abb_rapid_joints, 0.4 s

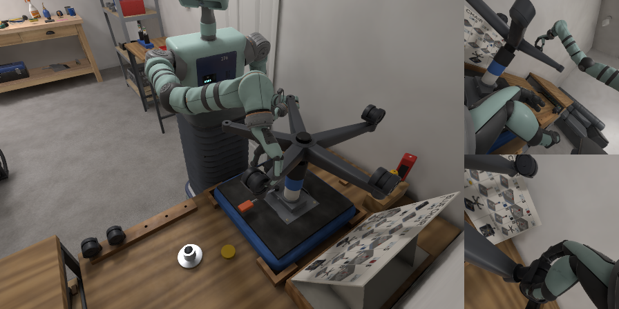R joints 91 30 -42 50 66 -101 47, 719 -188 428, 3 -37 -93, 100 10 0, 42, tips 11 11 104, 17 65 105, 4 66 105. L joints -12 15 2 128 124 -89 43, 269 103 268, -42 -90 -8, -91 42 0, 50, tips 12 -8 105, 18 -71 105, 3 -70 105. Torso joints 239. Base. Camera 1055 -440 839, -68 36 -64, 49 87 -3
T_ROB_R: MoveAbsJ [90.8,29.8,-41.6,49.9,65.5,-100.6,47.1], vmax, fine, tool0;
T_ROB_R: g_MoveTo 41.7;
T_ROB_R: Set_thumb [10.9,11.3,104.2];
T_ROB_R: Set_index [16.8,65.1,104.9];
T_ROB_R: Set_middle [3.6,66.1,105.2];
T_ROB_L: MoveAbsJ [-12.0,15.3,1.7,127.6,123.7,-89.3,42.8], vmax, fine, tool0;
T_ROB_L: g_MoveTo 49.7;
T_ROB_L: Set_thumb [12.4,-8.4,104.5];
T_ROB_L: Set_index [17.9,-70.8,105.4];
T_ROB_L: Set_middle [3.2,-70.5,105.4];
Set_torso [239.0];
Set_base [0.0,0.0,0.0];

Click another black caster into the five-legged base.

T_ROB_R: MoveAbsJ [91.0,29.8,-41.5,50.4,65.8,-101.3,47.5], vmax, fine, tool0;
T_ROB_R: g_MoveTo 26.9;
T_ROB_R: Set_thumb [15.2,48.3,92.2];
T_ROB_R: Set_index [17.0,42.3,98.8];
T_ROB_R: Set_middle [4.1,52.1,101.3];
T_ROB_L: MoveAbsJ [-12.1,15.3,1.7,127.6,123.7,-89.3,42.7], vmax, fine, tool0;
T_ROB_L: g_MoveTo 50.2;
T_ROB_L: Set_thumb [12.6,-8.3,104.5];
T_ROB_L: Set_index [17.7,-71.2,105.9];
T_ROB_L: Set_middle [3.2,-70.2,104.8];
Set_base [-0.1,0.0,0.0];
